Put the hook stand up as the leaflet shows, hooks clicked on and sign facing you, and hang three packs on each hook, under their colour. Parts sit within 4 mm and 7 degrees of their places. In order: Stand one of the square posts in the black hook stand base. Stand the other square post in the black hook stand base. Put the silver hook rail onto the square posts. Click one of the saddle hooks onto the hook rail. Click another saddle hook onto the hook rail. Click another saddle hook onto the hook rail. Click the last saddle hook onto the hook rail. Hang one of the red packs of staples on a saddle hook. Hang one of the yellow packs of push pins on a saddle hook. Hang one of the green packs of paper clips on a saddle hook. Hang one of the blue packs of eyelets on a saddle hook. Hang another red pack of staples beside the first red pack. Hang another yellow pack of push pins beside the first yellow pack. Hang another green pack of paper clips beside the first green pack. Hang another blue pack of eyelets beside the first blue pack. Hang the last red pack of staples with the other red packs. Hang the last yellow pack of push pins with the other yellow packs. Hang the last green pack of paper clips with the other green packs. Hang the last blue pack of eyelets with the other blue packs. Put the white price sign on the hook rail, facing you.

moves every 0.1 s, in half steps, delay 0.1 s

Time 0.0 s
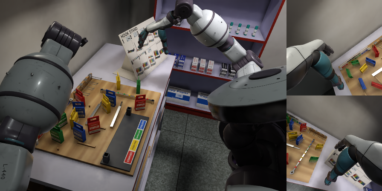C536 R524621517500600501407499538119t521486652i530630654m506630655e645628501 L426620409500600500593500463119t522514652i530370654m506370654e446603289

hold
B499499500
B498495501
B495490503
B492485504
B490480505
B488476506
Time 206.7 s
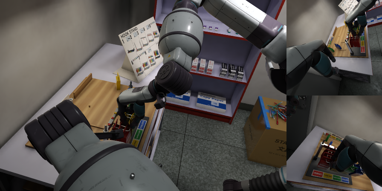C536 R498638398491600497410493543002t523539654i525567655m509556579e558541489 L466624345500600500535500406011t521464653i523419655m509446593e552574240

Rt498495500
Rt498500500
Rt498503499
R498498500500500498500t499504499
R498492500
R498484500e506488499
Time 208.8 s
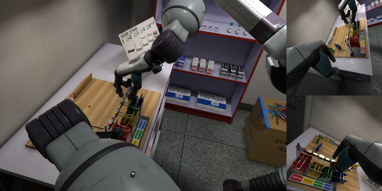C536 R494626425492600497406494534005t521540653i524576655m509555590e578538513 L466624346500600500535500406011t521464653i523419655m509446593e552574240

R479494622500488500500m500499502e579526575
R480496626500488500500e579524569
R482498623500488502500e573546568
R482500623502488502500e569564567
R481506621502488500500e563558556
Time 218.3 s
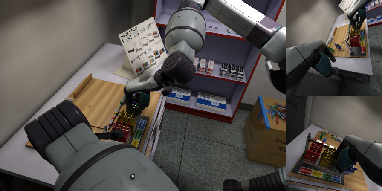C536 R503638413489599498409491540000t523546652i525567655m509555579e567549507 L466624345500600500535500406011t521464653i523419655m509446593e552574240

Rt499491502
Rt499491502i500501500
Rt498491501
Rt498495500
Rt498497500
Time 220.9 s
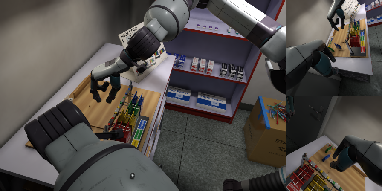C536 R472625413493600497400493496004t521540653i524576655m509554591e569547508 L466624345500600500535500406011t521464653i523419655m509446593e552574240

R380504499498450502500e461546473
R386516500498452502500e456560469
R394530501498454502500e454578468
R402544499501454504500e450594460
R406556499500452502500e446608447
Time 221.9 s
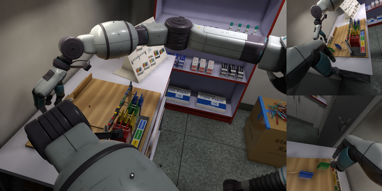C536 R425643413497600494432494427004t521540653i524576655m509554592e545587482 L466624345500600500535500406011t521464653i523419655m509446593e552574240

R486542499500490502500
R496514501
hold
hold
R500502498t500501500i500501500
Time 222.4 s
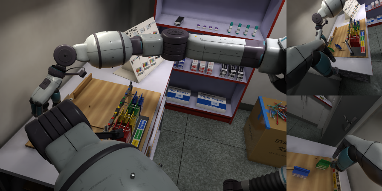C536 R420652412497600494440493421004t521540653i524576655m509554592e542595472 L466624345500600500535500406011t521464653i523419655m509446593e552574240

R500510500t500504500i500497500
R500520500502500500500t500505500e500502498
R502528502t500505500i500496500e500506500
R502524502t500505500i501496500e500508500
R502516502t500505500i501496501
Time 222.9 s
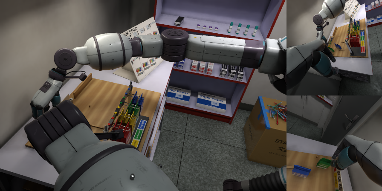C536 R420656412497600495440494421000t522546653i524573655m509554592e541596472 L466624345500600500535500406011t521464653i523419655m509446593e552574240

Rt500505500i501496501
Ri500495500
Rt500502499i500496499
Rt500505498i501493498m500500499
Rt501509497i502491497m500499496
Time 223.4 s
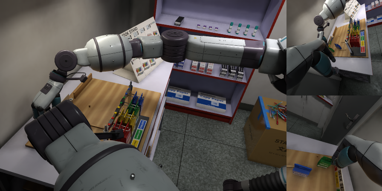C536 R421658413497600495440494421000t522549654i524569656m509554592e542597472 L466624345500600500535500406011t521464653i523419655m509446593e552574240

Rt501510497i502491497
Rt501510497i501490497m500500496
Rm500500496
R502488500m500500496
R504464501500502500500m500500496
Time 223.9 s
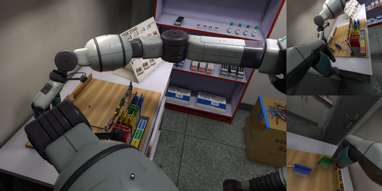C536 R421658413497600495440494421000t521551653i525568656m509554586e542597472 L466624345500600500535500406011t521464653i523419655m509446593e552574240

R515434503500510500500
R536412506498520500500m500500496e528430578
R554398509498528500500e542410598
R565392511498532500500e547394593
R569394508496534501500m500501498
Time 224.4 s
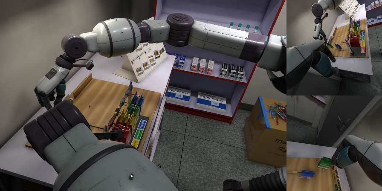C536 R428639414496600495428493431000t521551653i525568656m509554581e546584485 L466624345500600500535500406011t521464653i523419655m509446593e552574240

R567392508496536501500
R568396508498536498500e556390553
R571400510498536498500e554390539
R579412510498536498500e562398540
R589430510498536498500m500501499e564410537
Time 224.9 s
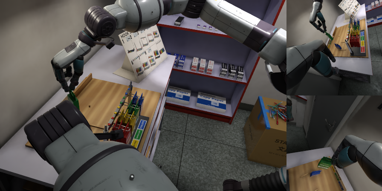C536 R444616416493600495412492453000t521551653i525568656m509555579e560557501 L466624345500600500535500406011t521464653i523419655m509446593e552575240

R602454512498536498500e568422541
R612476514498536498500e566436539
R619488515498538498500e566446539
R623498514500538498500e561456534
R624500514500536498500e558462530
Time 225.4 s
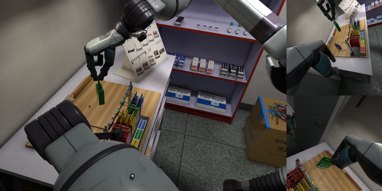C536 R473605419490599495401490487000t521551653i525568656m509556578e577538512 L466624345500600500535500406011t521464653i523419655m509446593e552574240

R627500516500536498500
R625502516499536496500e541500533
R623504514499536496500
R612516514499534496500e519518525
R597528511500534498500e503524516
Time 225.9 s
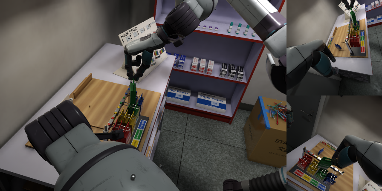C536 R504605423488599496402489519000t521551653i525568656m509556578e590534521 L466624345500600500535500406011t521464653i523419655m509446593e552574240

R574554507501530496500
R547576504501526496500
R523596502501520496500
R507608503502518498500e448542483
R492600503502512498500e452540480
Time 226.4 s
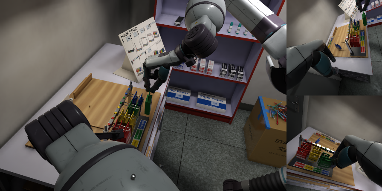C536 R518622425488599497409490540000t521551653i525568656m509556578e587542522 L466624345500600500535500406011t521464653i523419655m509446593e552574240

R483580505e463540484
R481550506500502500500e479532494
R489522504
hold
hold
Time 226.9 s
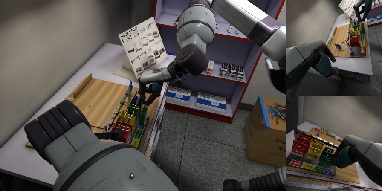C536 R515636426488599498411490544000t521551653i525568656m509556578e579550520 L466624345500600500535500406011t521464653i523419655m509446593e552574240

hold
R492502501500504502500
R484502503500508502500
R478502504500512502500
R478500504500514502500
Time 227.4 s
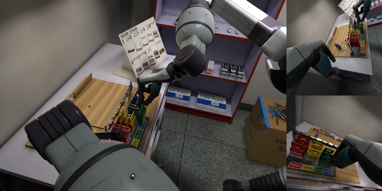C536 R513636427487599499413489547000t521551653i525568656m509556578e578550519 L466624345500600500535500406011t521464653i523419655m509446593e552574240

R478502504500514500500
R478502504500510500500e488498488
R479500506e495496493
R481498506e500496500
R488500502
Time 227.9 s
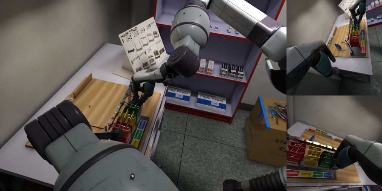C536 R508636428487599500417489554000t521551653i525567656m509556578e575550516 L466624345500600500535500406011t521464653i523419655m509446593e552574240

hold
R502502500500496500500
R506504499500490500500
R502506500500480500500
R498506502498476500500
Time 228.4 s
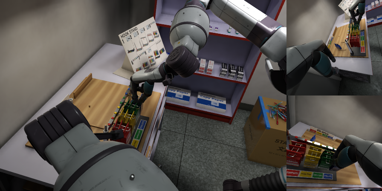C536 R507637428487599499414489550000t521551653i525568656m509556578e576551517 L466624345500600500535500406011t521464653i523419655m509446593e552574240

R499504504498482500500
R500502502
hold
hold
hold
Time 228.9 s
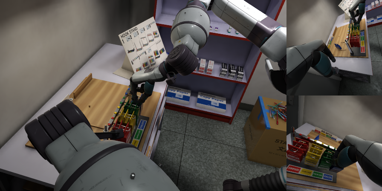C536 R507638428487599497410489542000t521551653i525568656m509556578e579552521 L466624345500600500535500406011t521464653i523419655m509446593e552574240

Rt501498499i500499500
Rt502498500i500499500
Rt503498500i500499500
Rt502497500
Rt502498499
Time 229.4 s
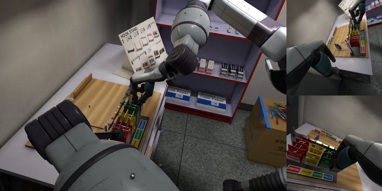C536 R507637428487599497410489542000t522548653i524568656m509556578e579552521 L466624345500600500535500406011t521464653i523419655m509446593e552574240

Rt501498500
Rt499495501
Rt497493501
Rt496494501
Rt497494500
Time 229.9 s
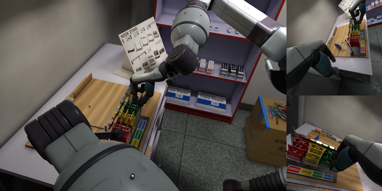C536 R507637428487599497410489542000t522541654i525567656m509556578e579552521 L466624345500600500535500406011t521464653i523419655m509446593e552574240

hold
hold
hold
R500496500
R498488500e504486497
R498478500
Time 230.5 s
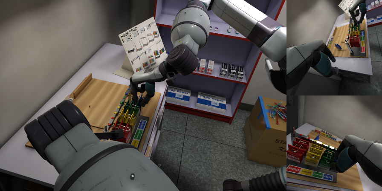C536 R507637428487599497410489542005t520536654i525567656m509556578e579552521 L466624345500600500535500406011t521464653i523419655m509446593e552574240

R500472500t500499500i500501500
R502466500t500498500
R500462500i500501500
R500472500
hold
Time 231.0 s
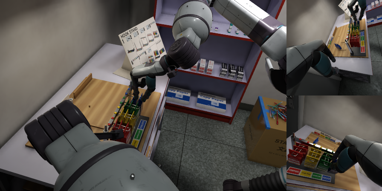C536 R507630428487599497410489542005t520535654i525564655m509556578e581548521 L466624345500600500535500406011t521464653i523419655m509446593e552574240

hold
hold
R454488492502478500500t502509500i499510501m500499514e502494500
R409478482504454499500t501506499i498513500e500496500
R380474479504442499500t501505500e491504494
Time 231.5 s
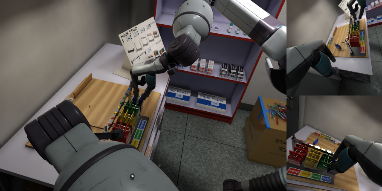C536 R504628427487599497408489537003t520536654i525564655m509555581e582547521 L466624345500600500535500406011t521464653i523419655m509446593e552575240

R378482477502442500500m500500504e482514491
R376490480500442500500e475518486
R380498479500442500500e466522478
R387512480500442502500e456534471
R395526480500444502500e452544468
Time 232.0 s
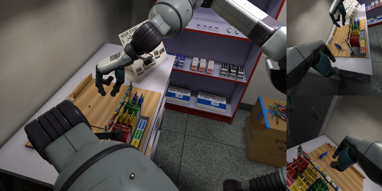C536 R475624422492600496401492488004t521541654i524576655m509554593e576549516 L466624345500600500535500406011t521464653i523419655m509446593e552574240

R406548484500446502500e450562470
R416558487500448502500e448578469
R425572489500448502500e445598465
R429582488502450500500
R437582489500456502500
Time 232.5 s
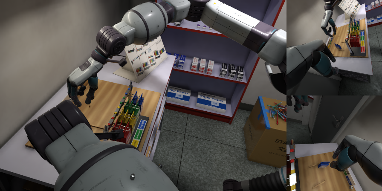C536 R453636417495600495417493444004t521541654i524576655m509554593e562565508 L466625345500600500535500406011t521464653i523419655m509446593e552575240

R457584489500468502500
R477566496500482502500e479560475
R491532497
hold
hold
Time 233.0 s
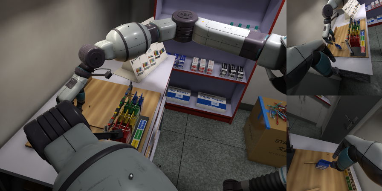C536 R443652416497600495433494426004t521541654i524576655m509554593e554585500 L466624345500600500535500406011t521464653i523419655m509446593e552574240

R500500500500500500500
hold
hold
R500510500500498500500t500503499
R500522500t500507499i500496500
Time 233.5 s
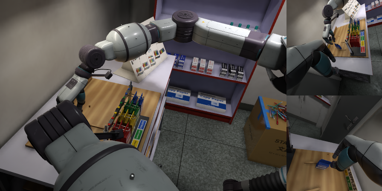C536 R443653416496600495433494426004t521541654i524576655m509554593e554585500 L466624345500600500535500406011t521464653i523419655m509446593e552574240

R500530500500498498500t500506500
R500528500i500496500
R500520500t500503500i500496500
Rt500505500i500496500
Ri500495500
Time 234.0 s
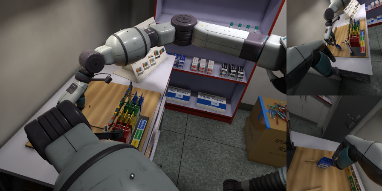C536 R443658415497600494434494425000t521547653i524572655m509554593e554589499 L466624345500600500535500406011t521464653i523419655m509446593e552574240

Ri500495500
R500500500502498500500t501502499i501497499
Rt501505498i501495498m500500497
R500500500500500500500t501509496i501492496m500499496
Rt501509497i501492497
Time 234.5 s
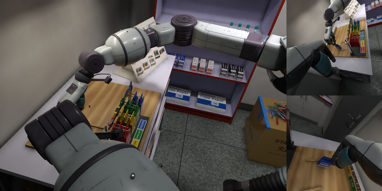C536 R443658415498600495435495424000t521550653i525568655m509554592e554589498 L466624345500600500535500406011t521464653i523419655m509446593e552574240

Rt501509497i501491497m500500496
R500486502m500500496
R502462502500502500500m500500496e503472506
R513432504500510500500m500500496e514446520
R532410508500520500500e526414534
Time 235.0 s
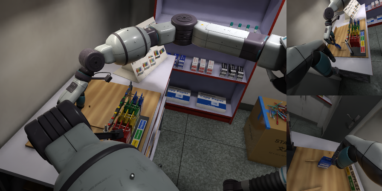C536 R443656416497600495434494425000t521551653i525568655m509554586e554587499 L466624345500600500535500406011t521464653i523419655m509446593e552574240

R547398514498530500500m500500496e541398546
R554388519498536500500e549390546
R558390518498536500500m500501497e554390539
R556386518498536500500e557392532
R558394518498538498500e558400526
